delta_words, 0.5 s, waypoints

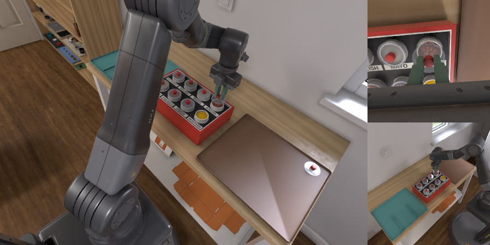R 184 546 603, 0 100 0, 70 0 -72, 16. Base. Camera 689, 5 77 64, 100 -7 0

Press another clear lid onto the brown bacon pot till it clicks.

R right 1 near 2 tipaway 0 close 8 B500499500
